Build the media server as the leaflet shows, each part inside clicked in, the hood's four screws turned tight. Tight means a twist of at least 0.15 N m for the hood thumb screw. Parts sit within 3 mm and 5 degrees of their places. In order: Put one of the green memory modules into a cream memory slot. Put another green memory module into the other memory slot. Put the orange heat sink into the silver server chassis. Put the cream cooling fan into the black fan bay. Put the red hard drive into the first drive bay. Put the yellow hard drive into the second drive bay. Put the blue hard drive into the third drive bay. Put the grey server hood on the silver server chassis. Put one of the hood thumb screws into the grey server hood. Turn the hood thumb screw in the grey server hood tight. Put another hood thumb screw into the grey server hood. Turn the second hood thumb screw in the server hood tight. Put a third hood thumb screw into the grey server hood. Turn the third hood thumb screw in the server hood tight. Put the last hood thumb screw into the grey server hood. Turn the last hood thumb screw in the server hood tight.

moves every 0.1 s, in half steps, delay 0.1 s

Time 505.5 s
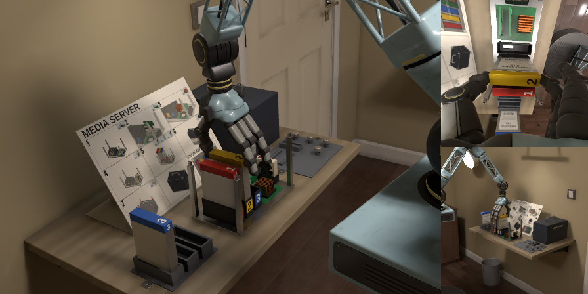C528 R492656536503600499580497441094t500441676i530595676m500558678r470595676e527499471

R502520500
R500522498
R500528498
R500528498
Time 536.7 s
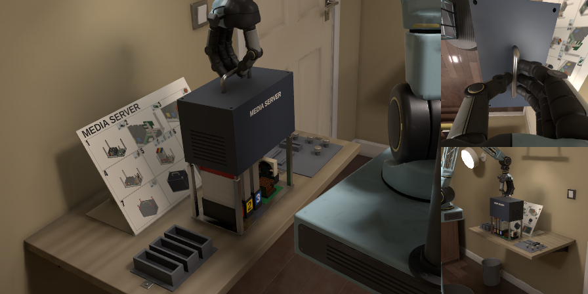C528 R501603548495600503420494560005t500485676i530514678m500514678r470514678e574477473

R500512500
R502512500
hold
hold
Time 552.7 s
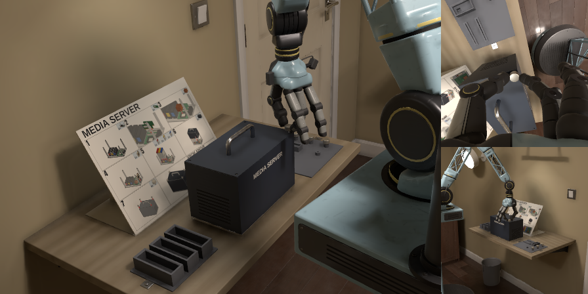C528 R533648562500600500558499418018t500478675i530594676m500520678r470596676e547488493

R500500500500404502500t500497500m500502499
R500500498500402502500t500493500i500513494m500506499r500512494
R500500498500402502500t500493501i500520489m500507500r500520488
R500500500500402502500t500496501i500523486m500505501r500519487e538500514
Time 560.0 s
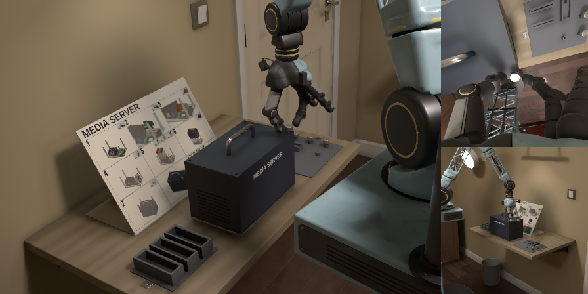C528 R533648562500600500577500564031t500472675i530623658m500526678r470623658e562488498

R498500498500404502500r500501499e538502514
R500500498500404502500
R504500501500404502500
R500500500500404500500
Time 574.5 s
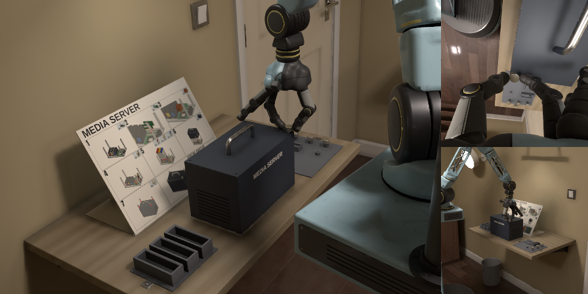C528 R534649562500600500414500551019t500478676i530624657m500520678r470624658e579490505

R500500498500544500500t500510496i500494505m500484493r500496504
R500502498500568498500t500515494i500493506m500478490r500493506
R500500498498586498500i500492506r500492506
R500500498500594500500i500492506m500478491r500492506
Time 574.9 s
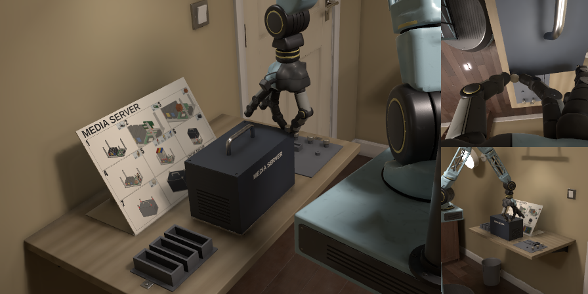C528 R534649562500600500434500575016t500480675i530620661m500519677r470621660e575489504

R500500498500596500500i500492506r500492506
R500500498500598500500i500492505r500492505e470496489
R500500500500596498500i500492505r500492505
R500500498500596498500i500492505r500492505
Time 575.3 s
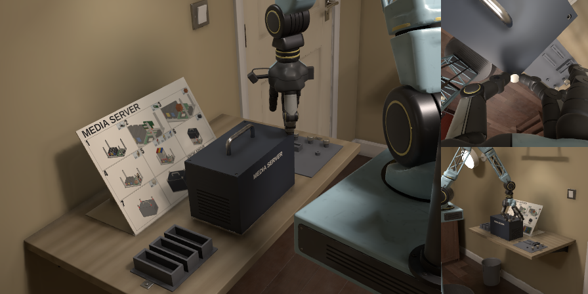C528 R534649562500600500510500600015t500480675i530609668m500519677r470609669e567488501

R500502498500596500500i500492505r500492505
R500502498500596500500i500492505r500492504
R500502498500596500500i500492504r500495503e471502492
R500504500498596500500
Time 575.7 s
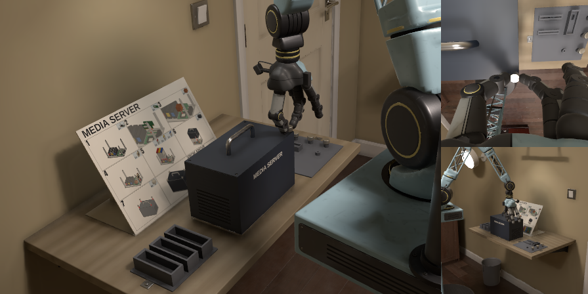C528 R533649562500600500574500567015t500480675i530600674m500519677r470600674e560488498

R500502498498596500500r500497501
R500502498500596498500i500498501r500499500
R500504498500596498500
R500504500500596498500r500498501
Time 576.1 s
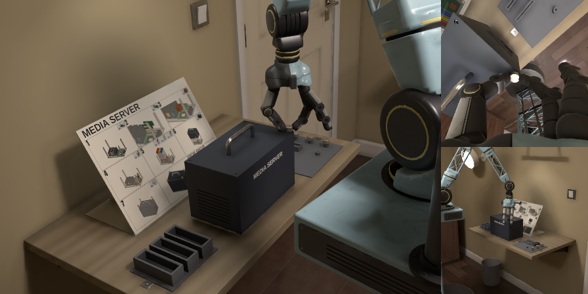C528 R533650562500600500600500501015t500480675i530596676m500518677r470597675e553488495

R500502500500596500500e469506491
R500502500500598500500
R500504500500600500500
R500502500500602498500
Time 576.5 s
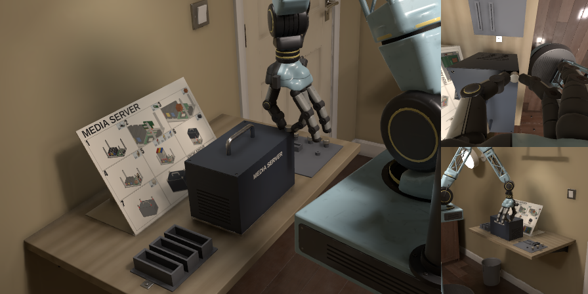C528 R533650562499600500580501440015t500480675i530595676m500518677r470596676e545489493

R500502500500582498500e469508491
R500504500500540500500
R500502500500510500500
hold
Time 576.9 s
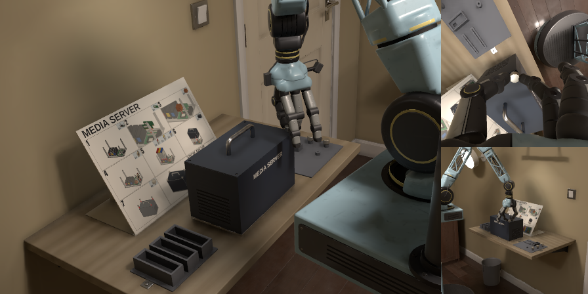C528 R533650562500600500534500406015t500480675i530595676m500518677r470595676e540490491

hold
R500498500t500507498m500488496
R500494500500496500500t500501500m500499500
R500494500500492500500t500499500m500501500
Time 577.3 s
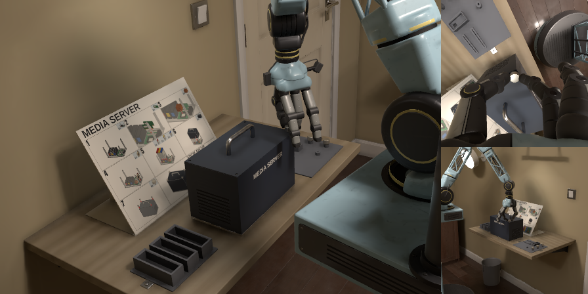C528 R533649562500600500535500406015t500480675i530595676m500519677r470595676e539490490

R500496500500482500500
R500498500500450500500t500499499m500500499
R500498498500416500500m500500499
R500498498498402502500t500495500m500504500
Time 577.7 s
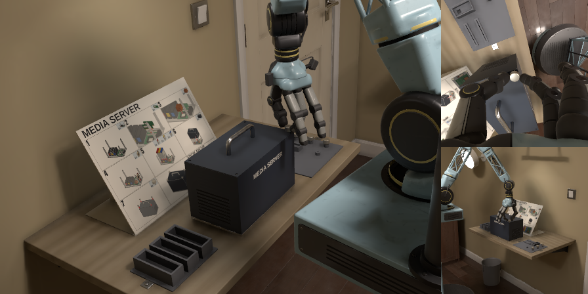C528 R533649562500600500559500419019t500478675i530595676m500521678r470595676e541489491

R500500500498400502500t500494500i500514492m500506500r500514492
R500500500500400500500t500495501i500517491r500520488
R500500500500402500500i500517490r500521487
R500500498500402502500i500516489r500516489
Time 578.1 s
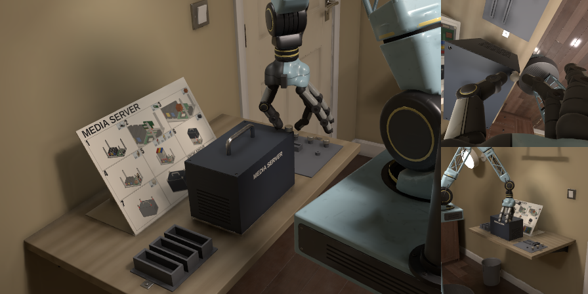C528 R533649562501600500598499483029t500473675i530608670m500526677r470609668e549488493

R500500500500400502500t500499500i500513490r500511491e542498515
R502500500500400502500t500499500i500510492r500507494
R502498500500402502500i500505495
R500500500500402500500i500503497
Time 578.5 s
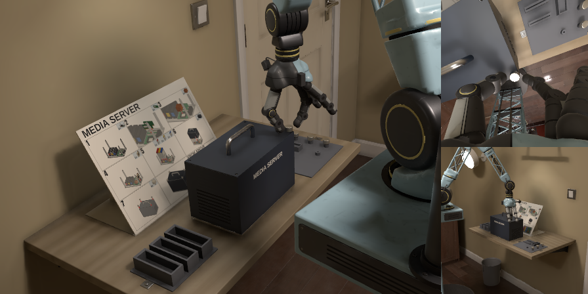C528 R533649562500600500588500547031t500472676i530622660m500527677r470622659e557488496

R500500498500402500500r500501499
R500500498500402502500
R500500500500402502500
R500500500500402500500e539504517
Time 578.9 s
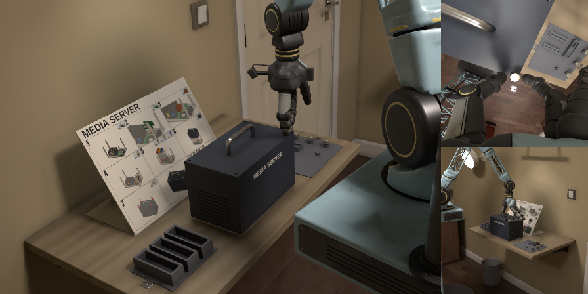C528 R533649562500600500523500597032t500471676i530625657m500527677r470624657e563488499

R500500500500400500500
R502500500500400502500
R500500500500402502500
R500500500500402500500
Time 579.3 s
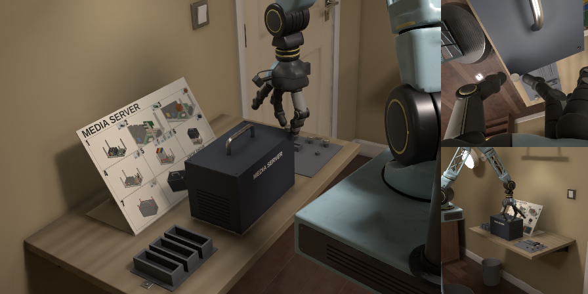C528 R534649562500600500449500586032t500471676i530625657m500527677r470624657e572488502

R500498502500408500500
R500498502500444500500
R500500500500482500500
hold
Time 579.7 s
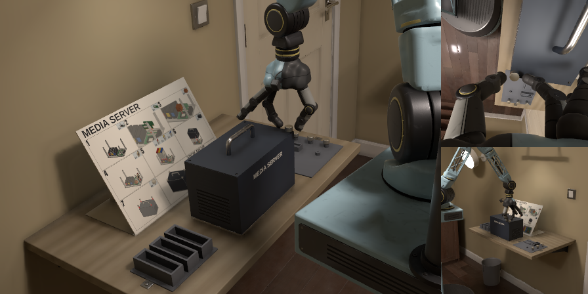C528 R534648562500600500412500548032t500471676i530625657m500527677r470624657e578490504

hold
R502502500500500500500t500501500
R500504500500498500500t500505500m500496500
R500504500
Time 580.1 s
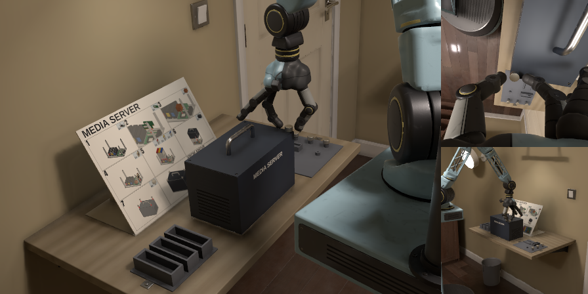C528 R534649562500600500412500548031t500472676i530625657m500526677r470624657e578490504

R500502500500502500500
Rt500504500m500496500
R500500500500498500500t500504500
R500500500500500500500t500504500m500496500
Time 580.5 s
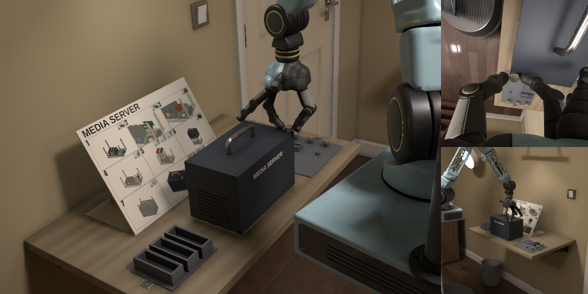C528 R534649562500600500412500548023t500476676i530625657m500522677r470624657e577490505

R500500500500508500500t500499500m500496500
R500500500500524500500t500501500m500500501
R500502500500544500500t500506498i500497503m500492497r500497503
R500502498500568500500t500512495i500493506m500484493r500493506
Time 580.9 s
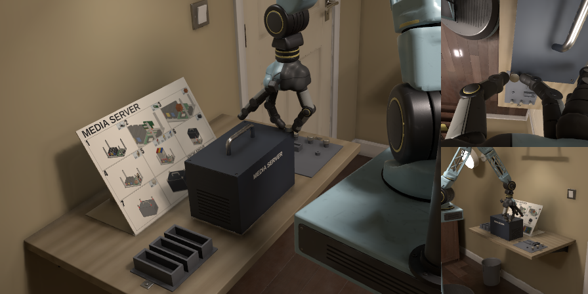C528 R534649562500600500419500559019t500478676i530625657m500520678r470624657e577490504

R500500498500588500500t500515494m500478490r500493506
R500500500500596500500i500492506r500492506e472496488
R500498500500596500500t500514495i500492506m500478491r500492506
R500498500500596500500i500492506r500492506
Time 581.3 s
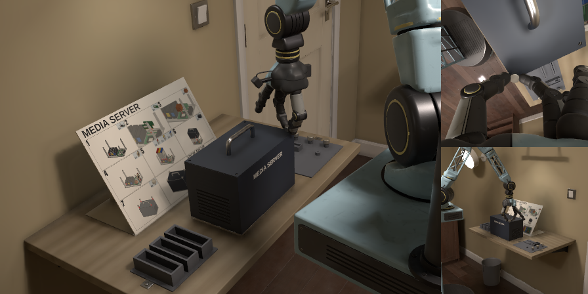C528 R534650562500600500472500596015t500480675i530616664m500519677r470616664e570489502

R500500498500596500500i500492505r500492505
R500500500500596498500i500492505r500492505
R500500500500596498500i500492505r500492505
R500500500500596500500i500492505r500492505
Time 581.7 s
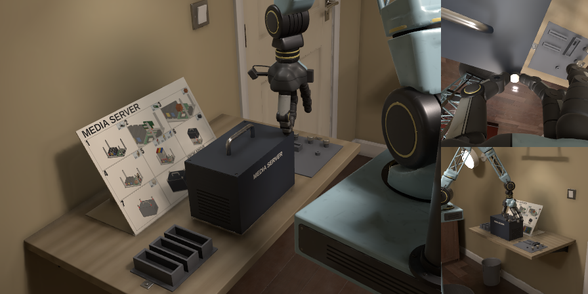C528 R533650562500600500544500590015t500480675i530607670m500519677r470606670e563488499

R500502500500596500500i500492505r500492504e473500492
R500502500500596500500
R500502500500596498500
R500502500500596498500i500499500r500496501
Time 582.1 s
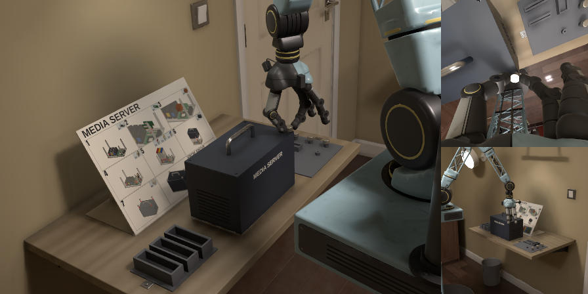C528 R533650562500600500593500537015t500480675i530599675m500519677r470598675e556488497

R500502500500596500500
R502502498500596500500
R500502498500596498500i500498500
R500502500498598498500e467506491
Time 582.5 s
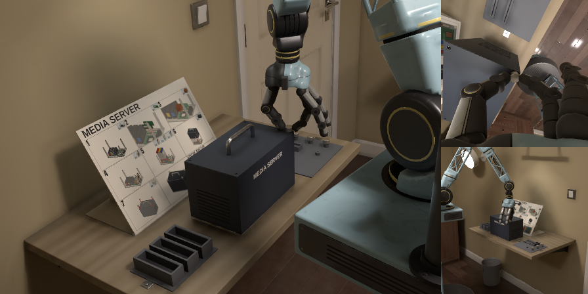C528 R533650562500600500594500465015t500480675i530598675m500519677r470594676e548488494

R502502500500598500500i500497501
R502502498500596500500
R500502498500584498500
R500502500500548498500
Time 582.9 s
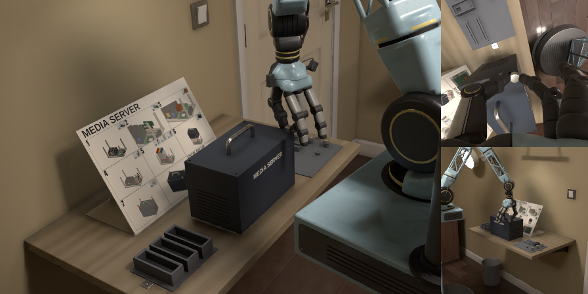C528 R533650562500600500547500412015t500480675i530595676m500519677r470594676e541490491

hold
hold
R500498498t500512495m500481492
R500494498500496500500t500506498m500491497
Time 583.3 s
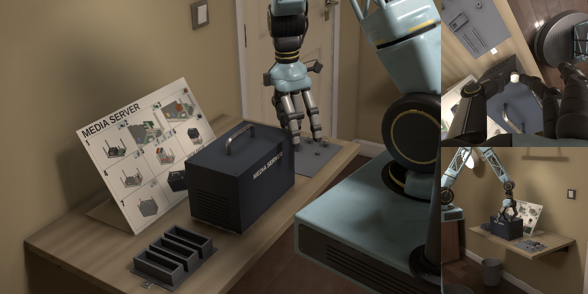C528 R533650562500600500534500406015t500480675i530594676m500519677r470594676e538490490

R500494500500492500500t500500499m500500501
R500494500498482500500t500499500m500501500
R500494498498450500500
R500498498500420502500t500499500m500500499
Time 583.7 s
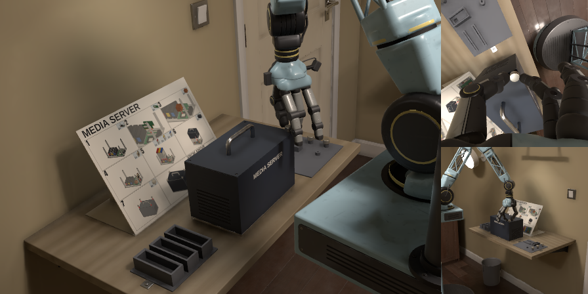C528 R533649562500600500541500409018t500478675i530594676m500520678r470594676e539490490

R500500498500406502500t500498500i500502499m500502499r500502499
R500500500500404500500t500494500i500507497m500505500r500507497
R500500500500404500500t500493500i500518490r500515492e540494515
R500500500500404502500t500495500i500520488m500504501r500521488
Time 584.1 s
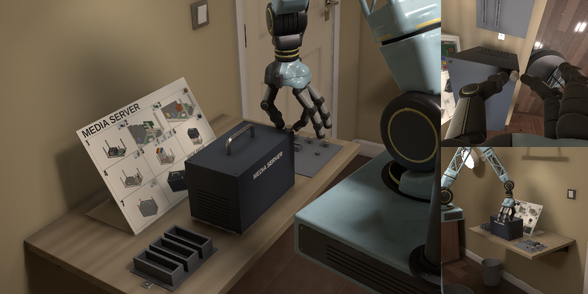C528 R533649562501600500592500462025t500475675i530598674m500523677r470598674e546488492

R502500500500404502500i500518488r500519488
R500500498500404500500i500513491r500515489
R498498498500404500500i500509493m500501500r500509493
R500498500500404502500i500506495r500506495
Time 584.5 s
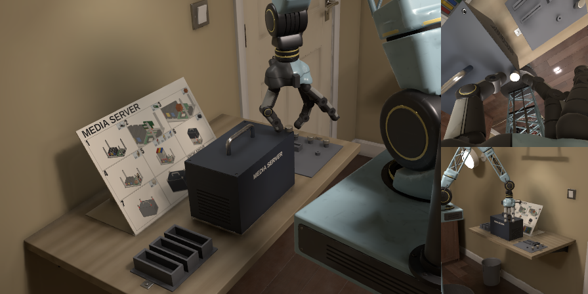C528 R533649561501600500594499534031t500471675i530621661m500526678r470620661e553488495

R502500500500406502500
R500500500500406500500i500504496
R500500500500404500500r500501499
R500500500500404502500
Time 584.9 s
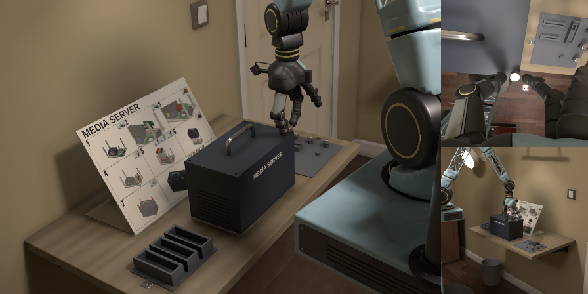C528 R533649561500600500548499588031t500471675i530622660m500526678r470624657e560487497

R502500500500404502500e539504517
R502500500500404500500
R500500500500406500500
R498500500500406500500
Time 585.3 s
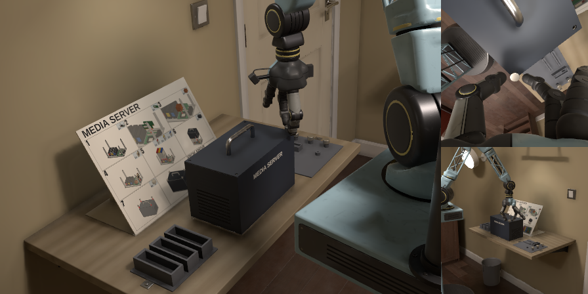C528 R534649562500600500476500597031t500471675i530622660m500526678r470624657e567488500

R500500500500404500500
R502500500498404502500e543508518
R500500502498412502500
R500498502500446500500
